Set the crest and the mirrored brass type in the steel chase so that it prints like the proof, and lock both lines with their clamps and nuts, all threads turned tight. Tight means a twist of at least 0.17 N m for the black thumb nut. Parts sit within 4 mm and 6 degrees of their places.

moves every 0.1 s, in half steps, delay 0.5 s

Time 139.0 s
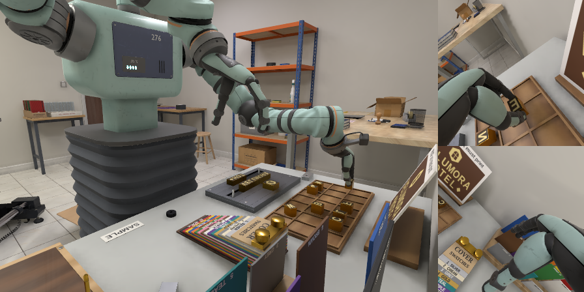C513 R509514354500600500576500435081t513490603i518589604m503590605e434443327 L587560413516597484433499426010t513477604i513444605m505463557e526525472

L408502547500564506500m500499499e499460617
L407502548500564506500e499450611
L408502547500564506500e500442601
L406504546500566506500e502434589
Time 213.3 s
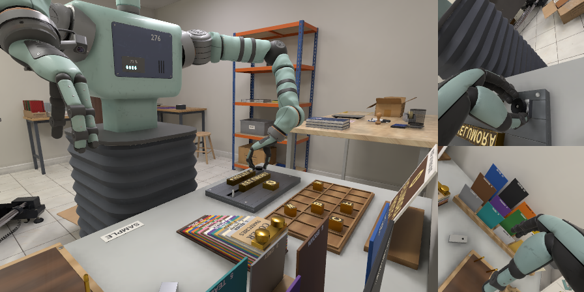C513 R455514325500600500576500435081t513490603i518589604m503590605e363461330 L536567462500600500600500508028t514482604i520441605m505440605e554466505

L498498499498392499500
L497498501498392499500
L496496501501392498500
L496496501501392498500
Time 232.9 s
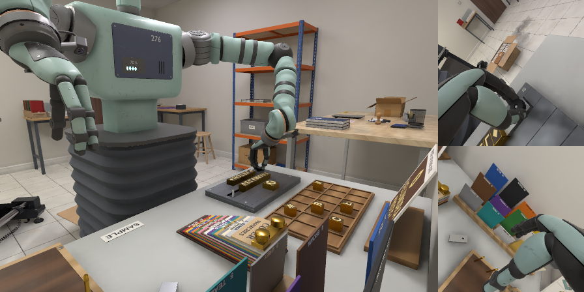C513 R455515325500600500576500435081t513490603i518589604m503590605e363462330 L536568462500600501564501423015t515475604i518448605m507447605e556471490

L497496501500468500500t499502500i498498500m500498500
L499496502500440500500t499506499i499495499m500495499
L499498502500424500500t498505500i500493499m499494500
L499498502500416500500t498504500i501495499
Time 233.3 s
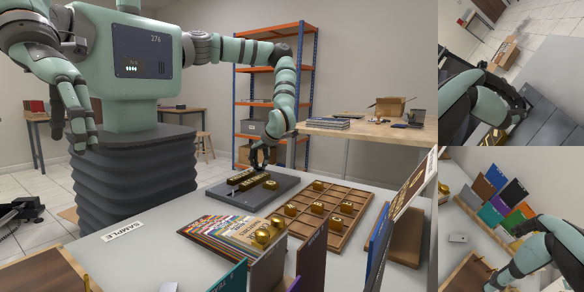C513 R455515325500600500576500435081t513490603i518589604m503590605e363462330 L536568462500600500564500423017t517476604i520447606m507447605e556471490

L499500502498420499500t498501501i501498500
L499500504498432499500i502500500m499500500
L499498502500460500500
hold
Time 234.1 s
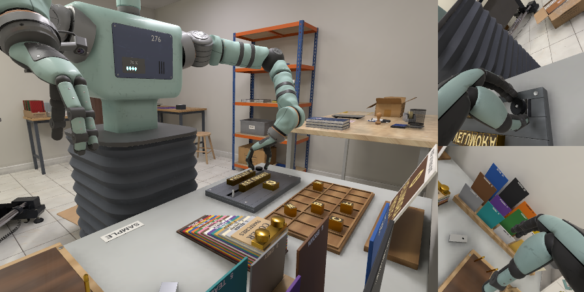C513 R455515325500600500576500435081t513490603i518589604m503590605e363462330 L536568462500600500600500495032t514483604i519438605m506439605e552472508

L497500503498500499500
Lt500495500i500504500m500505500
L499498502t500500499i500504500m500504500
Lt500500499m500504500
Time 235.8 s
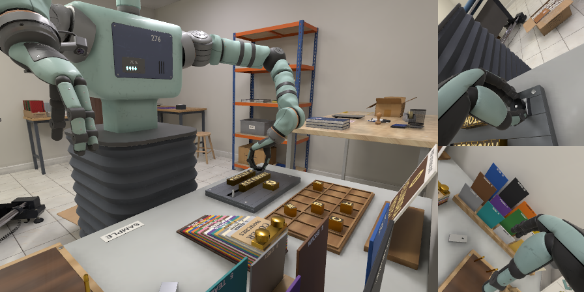C513 R455515325500600500576500435081t513490603i518589604m503590605e363462330 L536568462500600500595500468016t516476604i520447605m504448604e554472501

L505498510500524500500
L505498510501524498500
L506498508501522498500
L506498508501522498500
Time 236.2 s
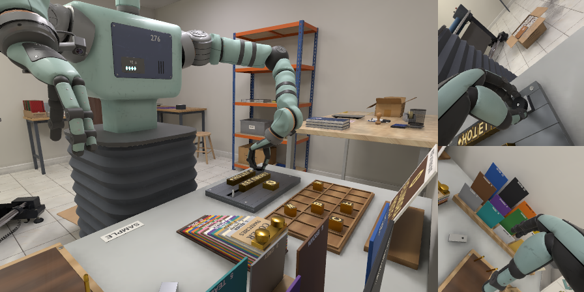C513 R455515324500600500576500435081t513490603i518589604m503590605e363462330 L535568461500600500587500450015t516476604i522447605m507450604e555472497

L506498508501522498500t497464480m497514492
L508498509500520500500
L506498508500514500500
L501498504
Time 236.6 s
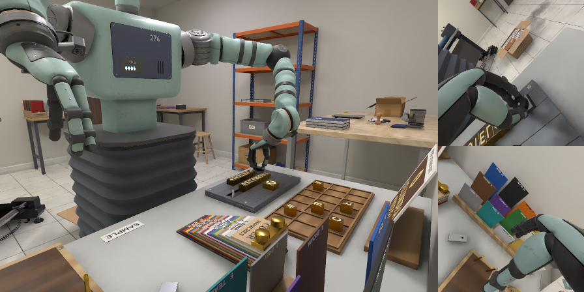C513 R455515324500600500576500435081t513490603i518589604m503590605e363462330 L535568461500600499576500435014t517476604i523447605m507450604e556472493

Li495523489m504513492
hold
Lt499474488i496518492m504512493
L497496503t499491497i500507498m502504498
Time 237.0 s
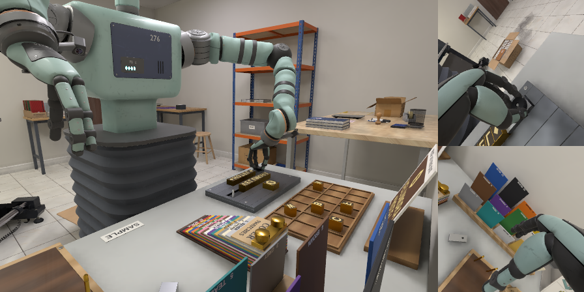C513 R455515325500600500576500435081t513490603i518589604m503590605e363462330 L536568462500600500565500424013t516475603i522446605m502452604e556471491

L497494503t500501500i502499500m500501500
Lt500501500i501498500m499500500
L499494504500494500500t500501500i501497501m499499500
L499496502500468500500t500501499i501497500m499498499
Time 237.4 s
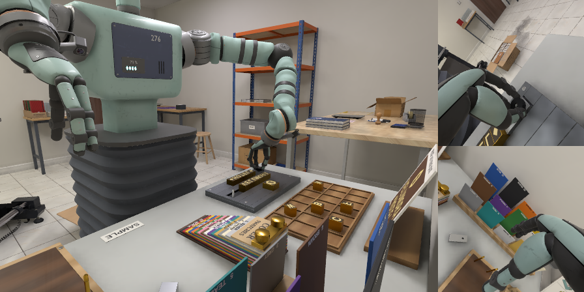C513 R455515325500600500576500435081t513490603i518589604m503590605e363462330 L536568462500600500563500423012t515474603i519446605m500452603e556471490

L497496501500438500500t499504500i501495500m500493500
L499498502500422500500t497506501i500496500m502490501e491504554
L499498502498418499500t497506501i499497500m503491502
L499498502498422499500t498502501m504495501
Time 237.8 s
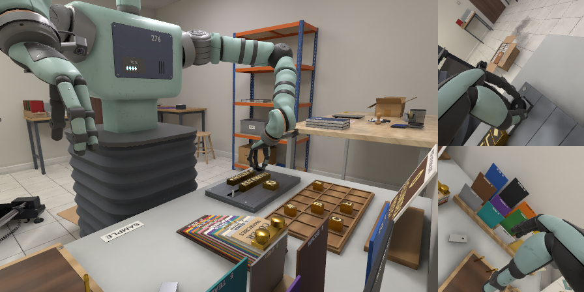C513 R455515325500600500576500435081t513490603i518589604m503590605e363462330 L536568462500600500563500423016t516477604i521445605m500451604e556471490

L499500502500432500500
L499500502500460500500m503499500
L499498502498486499500m502499500
hold
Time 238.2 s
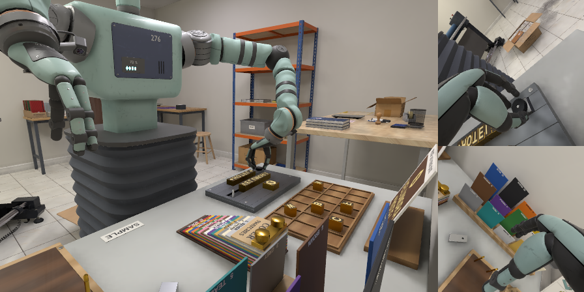C513 R455515325500600500576500435081t513490603i518589604m503590605e363462330 L536567462500600500592500461028t514482604i521439606m500443604e554472502

hold
Lt499496500i500504500m500502500
Lt499494500i500506500m500504500
L497498501t500494500i500506500m500505500
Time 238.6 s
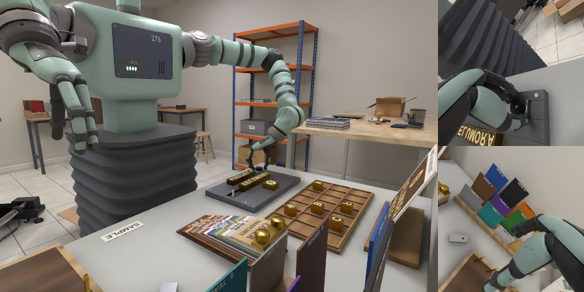C513 R455515325500600500576500435081t513490603i518589604m503590605e363462330 L536568462500600500600500499031t513483605i520439606m504440605e552472509

Lt500495500i500506500m500505500
Lt500500499i500506500m500505501
Li500507499m500504500
Lt501491498i499505499m500503499
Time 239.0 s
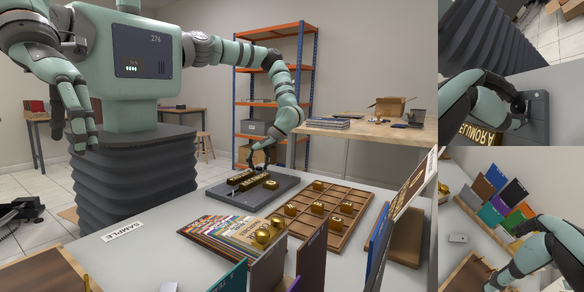C513 R455515325500600500576500435081t513490603i518589604m503590605e363462330 L536568462500600500600500500026t513480605i520442606m505441605e552472509

L500500500500500500500t503474491i497511496m500509495
Lt505461481i496517492m499516491
Lt506459477i496520490m499518490
Li496521490
hold
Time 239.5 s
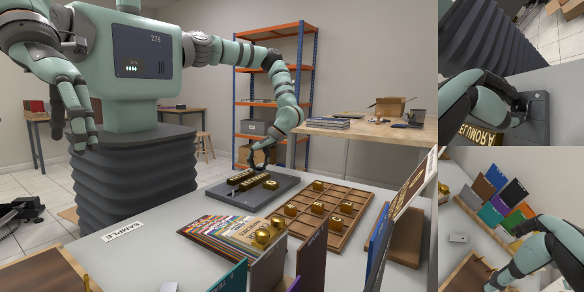C513 R455515325500600500576500435081t513490603i518589604m503590605e363462330 L536568462500600500600500500019t513479604i521448606m505446605e552472509

Lt505461478i493518492m497519490
hold
hold
hold
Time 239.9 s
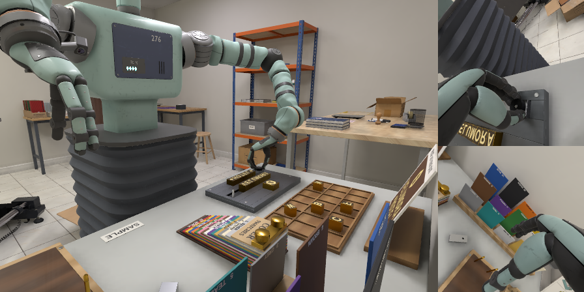C513 R455515325500600500576500435081t513490603i518589604m503590605e363462330 L536568462500600500600500500014t513475604i522449605m506446604e552472509

L499498502500504500500
L497498501500518500500
L497498501500534500500t506460477
L497498501500542500500
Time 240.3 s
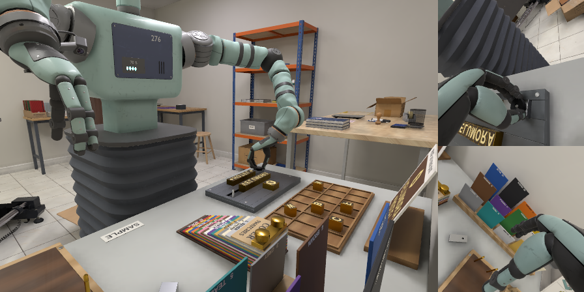C513 R455515325500600500576500435081t513490603i518589604m503590605e363462330 L536568462500600500600500501014t514475604i524451605m509446604e552472509

L499498502500542500500
L499498502500538500500
L499498504500534500500i493519490
L501498504500532500500
L501498504500528500500t497461477i495521490m497517491
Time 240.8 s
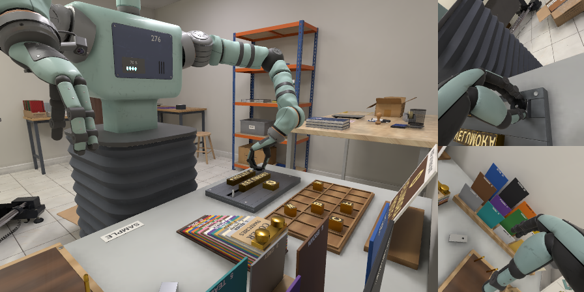C513 R455515325500600500576500435081t513490603i518589604m503590605e363462330 L536568462500600500599500487014t515475604i524451605m508447604e553472506

L501498503501526498500
L501498503501526498500
L501498503500526500500t494462478
L503498503500522500500
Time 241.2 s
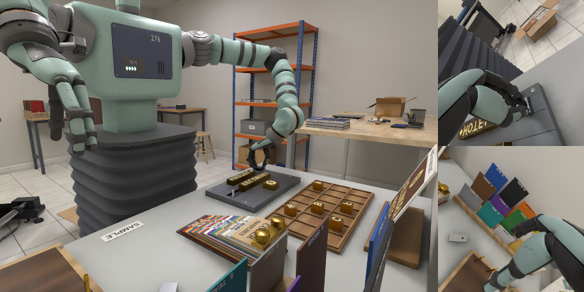C513 R455515325500600500576500435081t513490603i518589604m503590605e363462330 L536568462500600500592500460014t521475604i522449605m508448604e554473500

L503498503501522498500t490462479i500523490m498515492
L503498503499522497500
L503498503499522497500t488463478e503490482
L503498503501520498500t487464479i499524489
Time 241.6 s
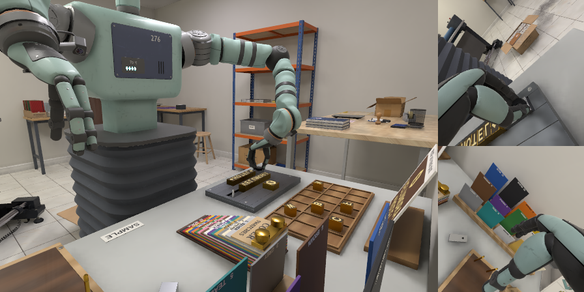C513 R455515325500600500576500435081t513490603i518589604m503590605e363462330 L535568462500600500580500440013t524474603i516448605m506449604e555472495

L503498503501514498500t485464479
hold
hold
L503496503t490479492i500513496m500507497
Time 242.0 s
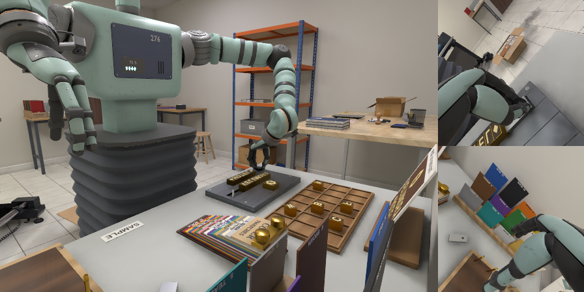C513 R455515325500600500576500435081t513490603i518589604m503590605e363462330 L535568462499600500571500429011t525472603i517447606m505449604e556472492

L503494503t501500500i500501500m500501500
Lt500501500i500499500m500499500
L503494503500496500500t500502500i500499500m500498500
L503496503500470500500t499502500i500499500m500497500
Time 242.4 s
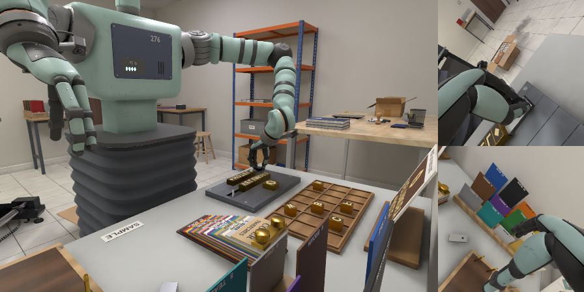C513 R455515325500600500576500435081t513490603i518589604m503590605e363462330 L535568462500600500564500423011t526472603i518447606m505450604e556471490

L501498503500444500500t499503500i499498500m500497500
L499498502500428500500t495508501i500493499m501491500
L499498502498422499500t491508501i501494499m501490500
L499498502498426499500t490506501i502497500m501494501
L499498502500438500500t492503501i502500500m500499501
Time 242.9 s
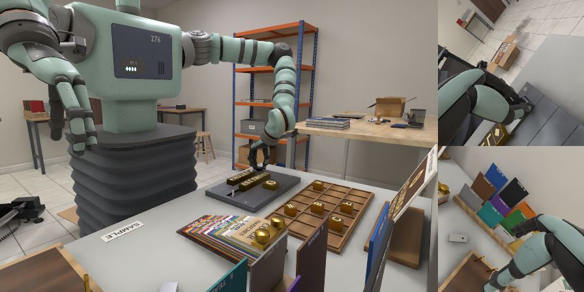C513 R455515325500600500576500435081t513490603i518589604m503590605e363462330 L536567462499600500567500426015t527474603i518444606m505447605e556471492

L499498502500464500500t495501500
Lt497500500
L498498499
L498498499500500500500t499500500
